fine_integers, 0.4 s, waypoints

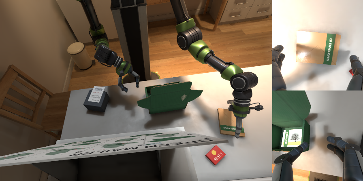R 490 -11 143, 51 22 -83, 18 -97 -15, 50, tips 0 -34 145, 12 33 146, -12 33 146. L 685 505 57, 3 17 -98, 98 -21 -1, 126, tips 0 92 135, 12 -91 136, -12 -91 136. Base. Camera 956 87 806, -55 -9 -83, 3 99 -12
48996,-1056,14281,-28315,-1963,-8056,4978,0,-3422,14506,1151,3263,14630,-1152,3269,14626,68497,50526,5704,-23500,-18935,-1973,12610,0,9166,13452,1151,-9064,13567,-1152,-9058,13597,0,0,0

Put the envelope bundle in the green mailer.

48981,-1047,14286,-28314,-1963,-8058,5023,0,-3422,14477,1151,3343,14629,-1151,3346,14626,68581,51153,1223,-23690,-19089,-1624,12610,0,9189,13437,1151,-9052,13562,-1152,-9087,13579,0,-3,-1
